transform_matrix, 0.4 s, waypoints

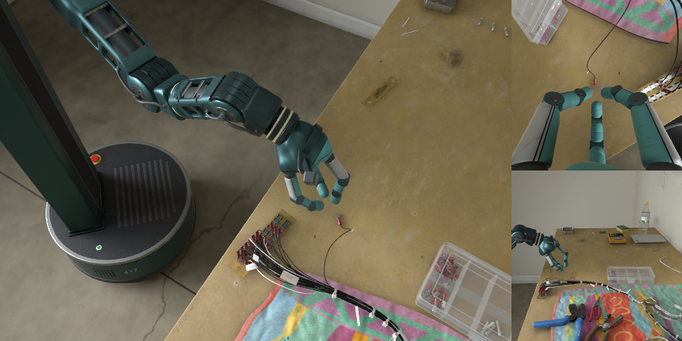R 509 -570 63, 34 -38 -86, -73 47 -50, 17, tips 0 -17 153, 14 8 152, -14 8 152. Camera 290 -931 731, 14 55 -82, 97 -24 0
matrix: -0.594 -0.729 0.340 0.509 -0.796 0.470 -0.382 -0.570 0.118 -0.498 -0.859 0.063; gripper: 0.017; thumb: 0.000 -0.017 0.153; index: 0.014 0.008 0.152; middle: -0.014 0.008 0.152

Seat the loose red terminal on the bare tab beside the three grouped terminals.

matrix: -0.692 -0.576 0.434 0.541 -0.718 0.614 -0.329 -0.603 -0.077 -0.540 -0.838 0.039; gripper: 0.018; index: 0.015 0.008 0.152; middle: -0.015 0.008 0.152
